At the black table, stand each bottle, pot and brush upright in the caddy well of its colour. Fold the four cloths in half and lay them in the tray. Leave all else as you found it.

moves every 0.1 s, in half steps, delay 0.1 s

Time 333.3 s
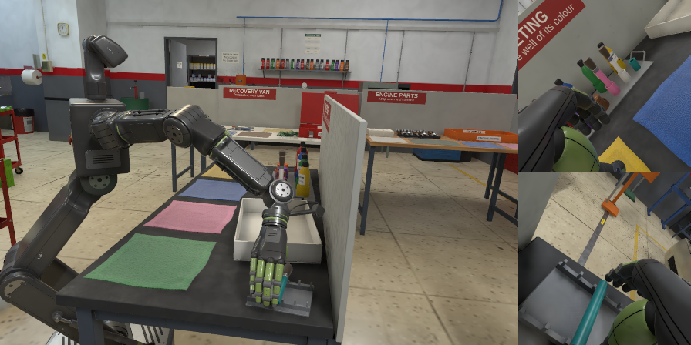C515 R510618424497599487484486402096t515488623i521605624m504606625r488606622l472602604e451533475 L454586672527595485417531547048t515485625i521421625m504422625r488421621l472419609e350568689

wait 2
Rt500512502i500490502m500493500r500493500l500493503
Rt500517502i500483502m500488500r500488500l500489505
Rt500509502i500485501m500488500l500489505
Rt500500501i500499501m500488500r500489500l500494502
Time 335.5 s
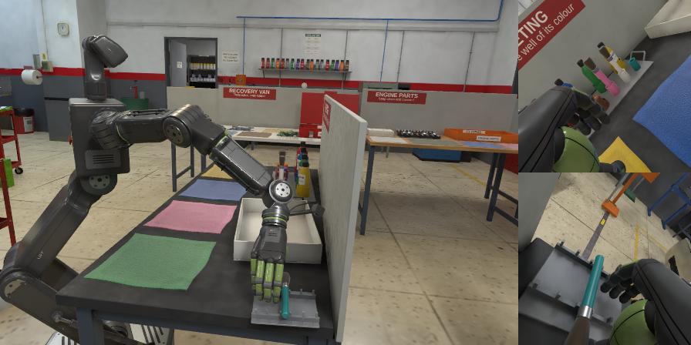C515 R510618424498599486484486402062t515509624i521585625m504585625r488586622l473583611e451533475 L454586672527595485417531547048t515485625i521421625m504422625r488421621l472419609e350568689

R496464501e500468502 L496466501e502468500
R497454503e500458500 L496454501e502458500
R496456501e502462501 L496458501e502458500
R496466499l501500500e502470501 L498468500e502466500
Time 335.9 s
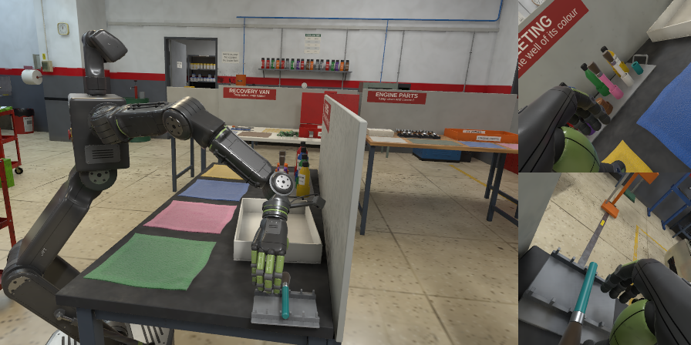C515 R510612424498599486484486402063t515508624i521586625m504586625r488586622l473584611e451527475 L454579672527595485417531547048t515485625i521421625m504422625r488421621l472419609e350563689

Rl499504499 L498484500
hold
hold
Rl500501499
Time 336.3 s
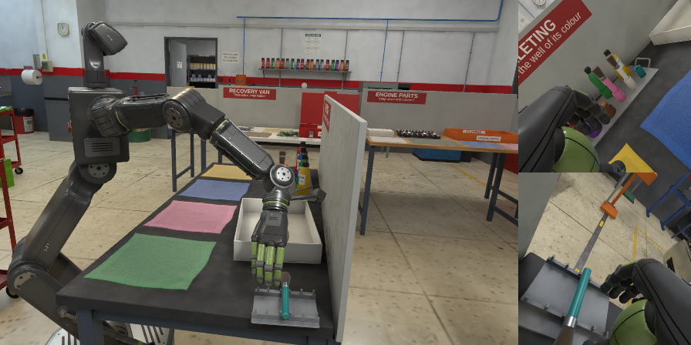C515 R510608424498599486484486402063t515508624i521586625m504586625r488586622l473586610e451523475 L454576672526595485417530547048t515485625i521421625m504422625r488421621l472419609e350558689

hold
Rt500507500i500493500m500494500r500494500l500499499
R499496502500496500500t500513500i500487500m500488500r500488500l499495499
R499496502500492500500i500488500m500488500r500488500
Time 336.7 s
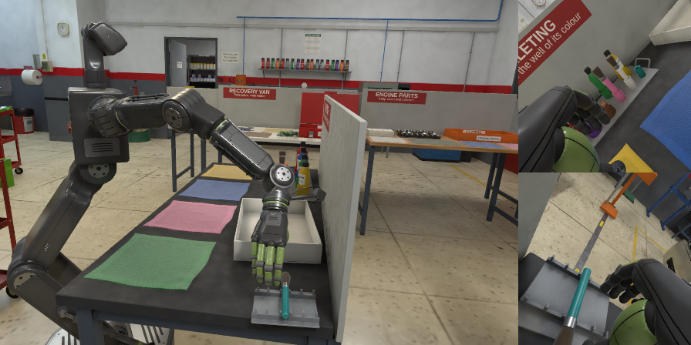C515 R510608424498599486484486402061t515509624i521584625m504585625r488585622l474583611e451523475 L454576672527595485417531547048t515485625i521421625m504422625r488421621l472419609e350558689

R499494502498486500500t500511500i500488500m500488500r500488500
R499494502498482500500t500510500i500489500m500489500r500487500l500494499 L496498501
R499496504498478500500t500509500i500489500m500489500r500487500l500491499
R499496502499474502500t500510500i500490500m500489500r500494499l500490500
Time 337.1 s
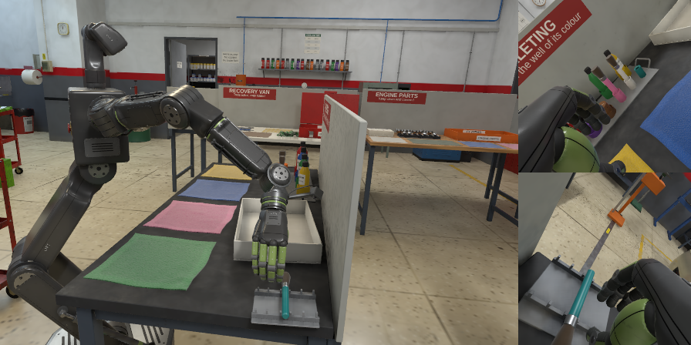C515 R510608425499599486494486401031t515523624i521569625m504569625r488569622l472578610e450521473 L454575672527595485417531547048t515485625i521421625m504422625r488421621l472419609e350558689

R501494504497470503500t500509500i500495500m500496500r500494499l500489500
R501494504496466501500t500503500i500496500m500496500l500495500
R501494504496464501500t500502500i500499500m499500500r500497500l500494500
R501496504499462502500t500503499i500497500m500498500l500496500
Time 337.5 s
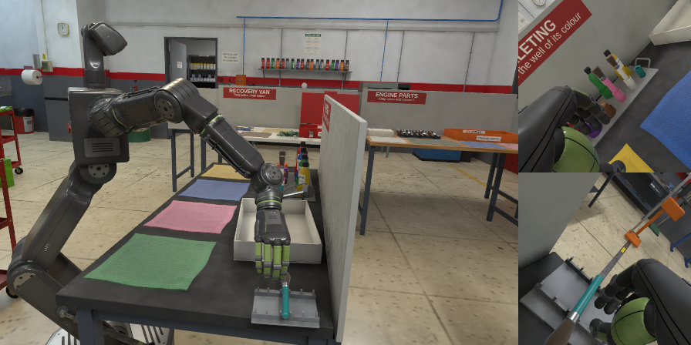C515 R511608425500599484516484403012t515533625i521560625m504560625r488560621l472565609e447517471 L454576672527595485417531547048t515485625i521421625m504422625r488421621l472419609e350558689

R501496504499464502500t500502500i500499500m500499500
R501494504496464501500t500504499i500497499
R501494506496464501500t500499500i500501500
R501494506496462501500t500500501
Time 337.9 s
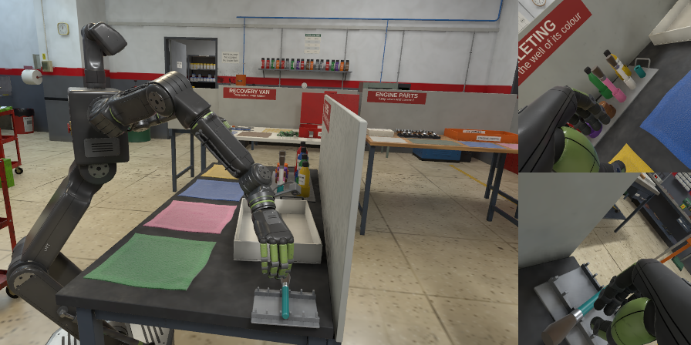C515 R512608426503598483543483411008t515535624i521557625m504559625r488559621l472561609e443513468 L454576672527595485417531547048t515485625i521421625m504422625r488421621l472419609e350558689

R501494504497462503500t500499500
R501496504499464502500
R503496503498464500500
R503496503496464501500
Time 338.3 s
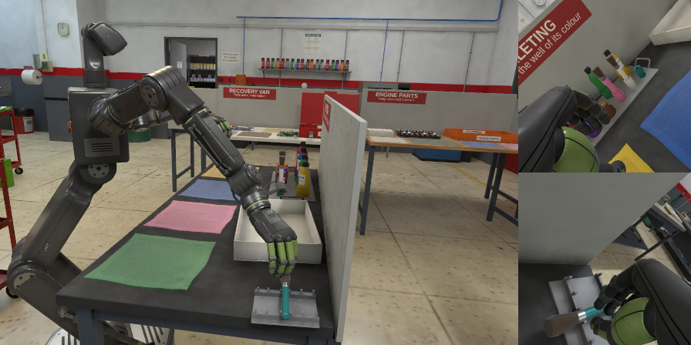C515 R513607427505598482566483427008t515535624i521558625m504559625r488559621l472561609e440510466 L454576672527595485417531547048t515485625i521421625m504422625r488421621l472419609e350558689

R503494503496464501500
R501494504499462502500
R501494504499464502500
R503494503496464501500
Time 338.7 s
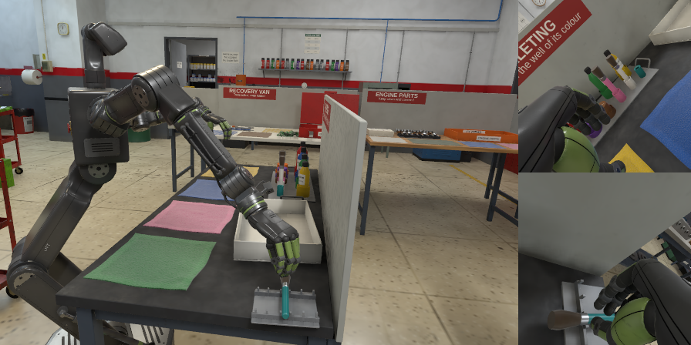C515 R514607428508598483584484448008t515535624i521558625m504559625r488559621l472561609e436510462 L454576672527595485417531547048t515485625i521421625m504422625r488421621l472419609e350558689

R501496504496466501500
R499496504499470502500
R501494504498472500500
R501496504498474500500
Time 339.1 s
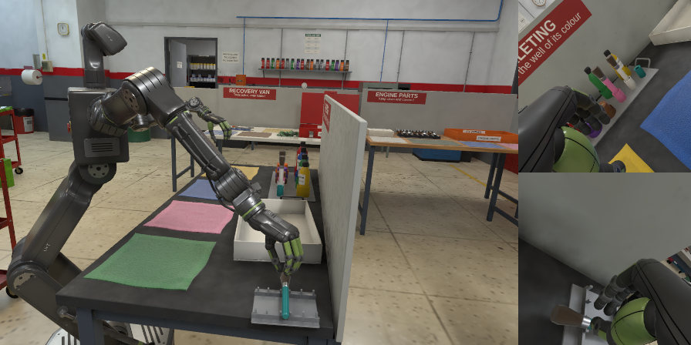C515 R515607429510598484595485471008t515535624i521558625m504559625r488559621l472561609e433512458 L454575672527595485417531547048t515485625i521421625m504422625r488421621l472419609e350558689

R500496502498478500500
R500494502498482500500
R499498502500486500500
R498500500500490500500
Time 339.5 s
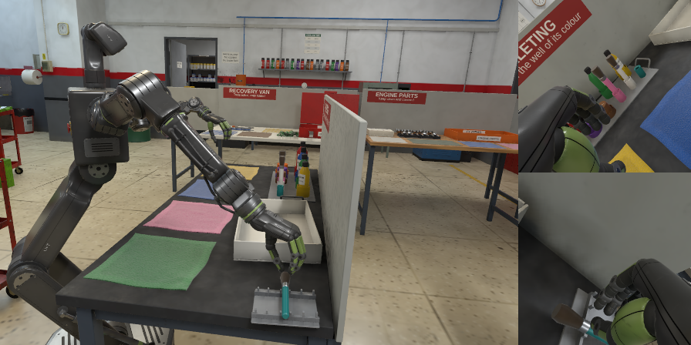C515 R516607429512598484598486488008t515535624i521558625m504559625r488559621l472561609e431514456 L454576672527595485417531547048t515485625i521421625m504422625r488421621l472419609e350558689

R498504500500494500500
R499508502
R498506500
hold
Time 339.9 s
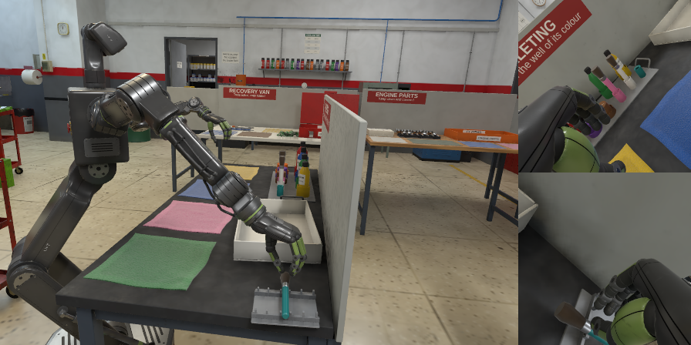C515 R516608430513598485599486493008t515535624i521558625m504559625r488559621l472561609e430516455 L454576672527595485417531547048t515485625i521421625m504422625r488421621l472419609e350558689

hold
hold
R495504503
R493512506
R491516506
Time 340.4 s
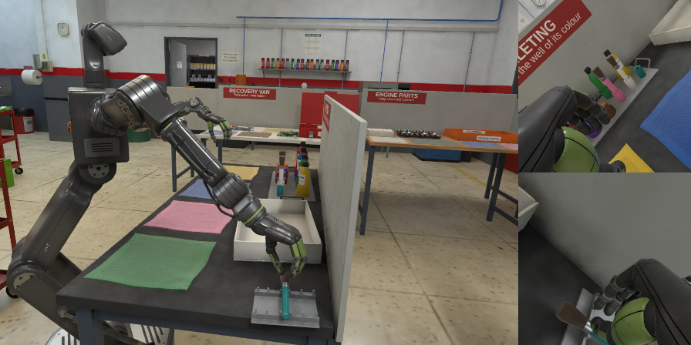C515 R516609430513598485599486493008t515535624i521558625m504559625r488559621l472561609e430517455 L454576672527595485417531547048t515485625i521421625m504422625r488421621l472419609e350558689

R493516506
R495514503
R496512501
R496508501
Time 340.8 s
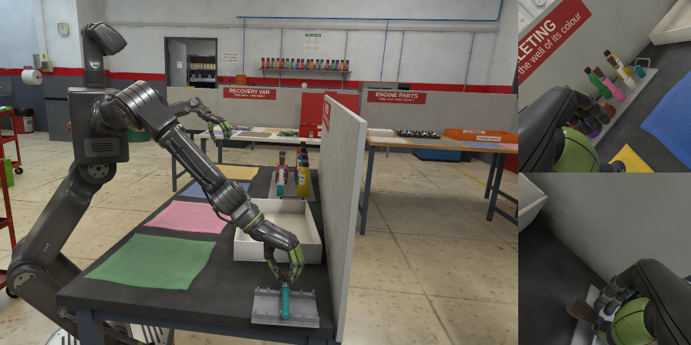C515 R515613431513598485599486493008t515535624i521558625m504559625r488559621l472561609e429520454 L454576672527595485417531547048t515485625i521421625m504422625r488421621l472419609e350558689

R496506501
R498502500
R498504500
R496504501
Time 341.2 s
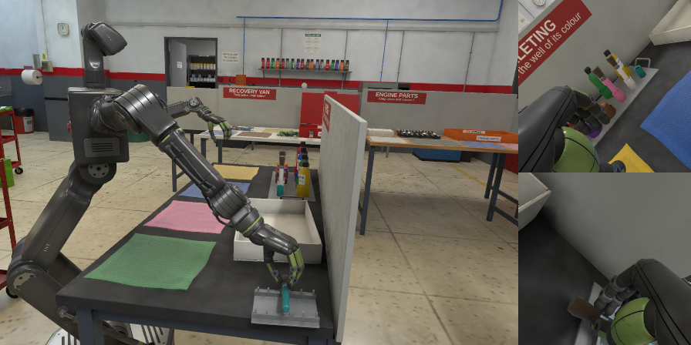C515 R515616431513598485599486493008t515535624i521558625m504559625r488559621l472561609e429522453 L454576672527595485417531547048t515485625i521421625m504422625r488421621l472419609e350558689

R496504501
R496504501
Ri500499500r500496500l500496500
R496502499t500504499i500497499m500499500r500494500l500494500
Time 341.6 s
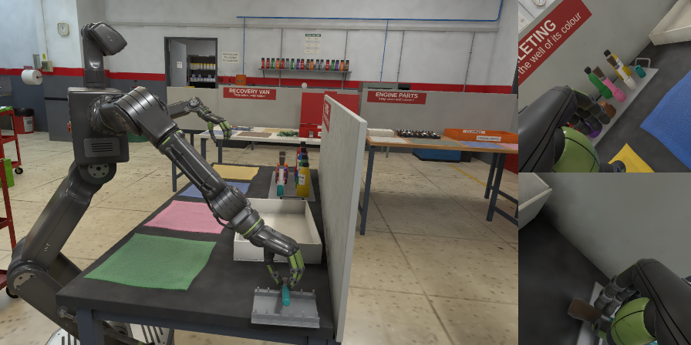C515 R515617431513598485599486493009t515535624i521559625m504559625r488559621l472561609e429523453 L454576672527595485417531547048t515485625i521421625m504422625r488421621l472419609e350558689

Rt501506499i500496499r500495500
Rm500498500r500499500
Rm500498499r500498499
R494504501t500504499
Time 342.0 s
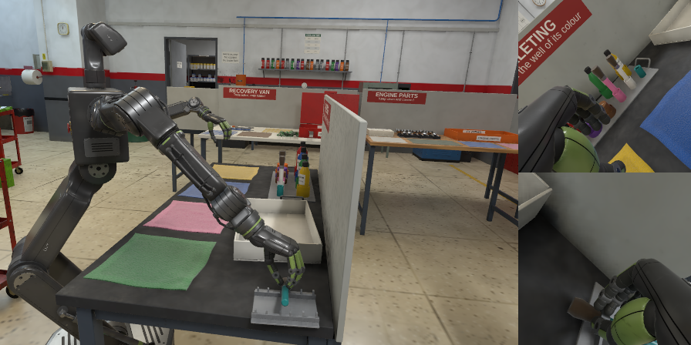C515 R515617431513598485599486493006t515536624i521557625m504559625r487557622l472555609e430523453 L454576672527595485417531547048t515485625i521421625m504422625r488421621l472419609e350558689

R494506501t500502499i500499499m500499499r500498499
R495508503t500501500i500499500m500499500
R495508505
R496508507i500499500r501499500
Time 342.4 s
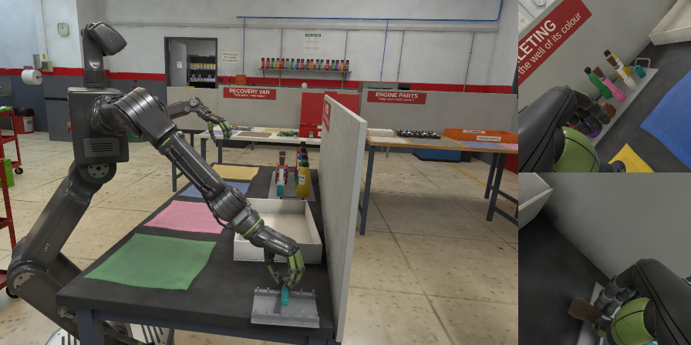C515 R515617431514598485599485493007t515536624i521557625m504559625r487557622l472555609e429524453 L454575672527595485417531547048t515485625i521421625m504422625r488421621l472419609e351558689

R496508509m500499500
R496506509t501501500
R495504512i500501500
R494504510t501500499
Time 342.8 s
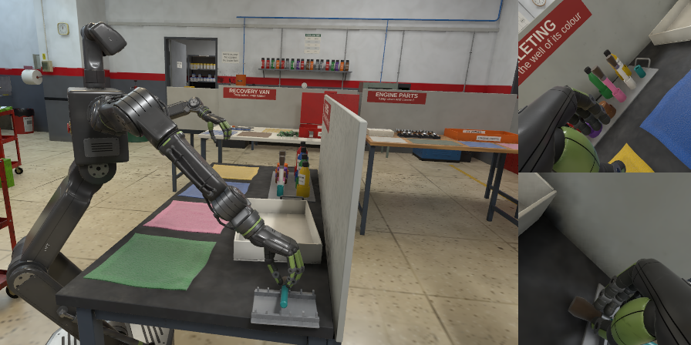C515 R515617432513598485599485493007t515535624i521557625m504558625r488556622l472555609e430524453 L454576672527595485417531547048t515485625i521421625m504422625r488421621l472419609e351558689

R496504507
R496504507
Rt501502500i500499500
Rt501506499i500497499r500499499
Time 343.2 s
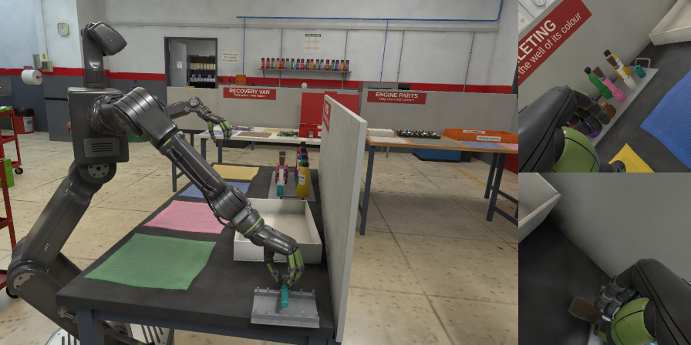C515 R515617434513598485599485493008t515535624i521558625m504559625r488556622l472555609e429523453 L454576672527595485417531547048t515485625i521421625m504422625r488421621l472419609e351558689

Rt501507498m500498499
Rt501506498
R496502501t501504499
R496500499t501503500i500498500
R495500495t501504499r499500500
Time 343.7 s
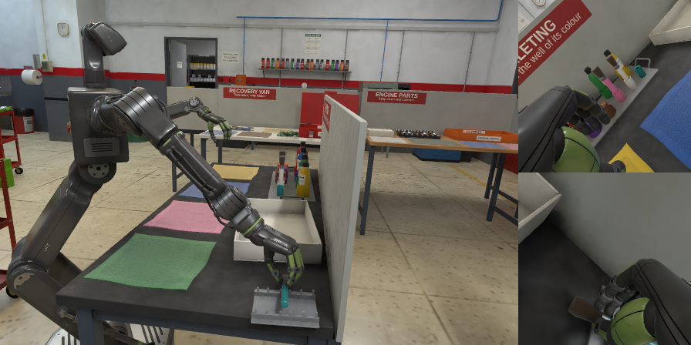C515 R515617434513598485599485493007t515536624i521558625m504559625r488556621l472555609e429523453 L454576672527595485417531547048t515485625i521421625m504422625r488421621l472419609e351558689

R496498493
R496496493t500503499
R497486495t500501500m500499500
R495474495i500499499
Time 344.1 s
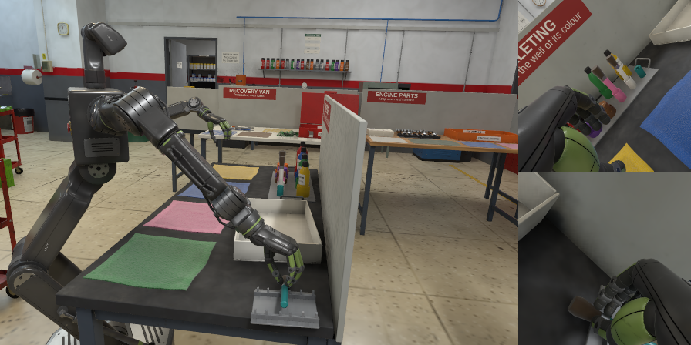C515 R515617433513598485599486493006t516537624i521558626m504558625r487556621l472555609e429523453 L454576672527595485417531547048t515485625i521421625m504422625r488421621l472419609e350558689

R495462495r501503500l500502500
R496458493t499492501i500508501m500507501r501509500l500510500
R495470481498500499500t499485501i500515501m500512500r500514500l500515500
R493484467495500497500m500512500r500512500l500512500
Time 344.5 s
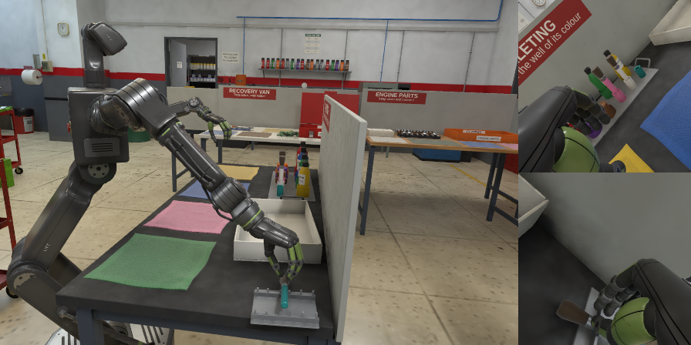C515 R515611431513598485599486493007t515537624i521558625m504559625r488559621l472558609e429518454 L454575672527595485417531547048t515485625i521421625m504422625r488421621l472419609e350558689

R494494460495500497500t500491500m500508500r500508500l501509500
R494498462497500497500l500506500e501512498
R495498472
R496496483498500499500
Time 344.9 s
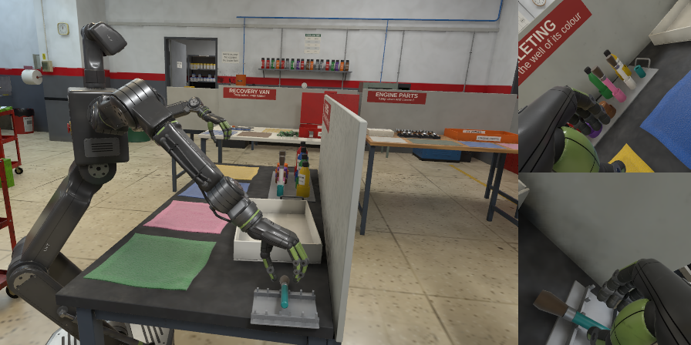C515 R514609424515597483598484494033t515523625i521571626m504571625r488571621l473572610e428519453 L454575672527595485417531547048t515485625i521421625m504422625r488421621l472419609e350558689

R496496493498500499500
hold
hold
R496498499
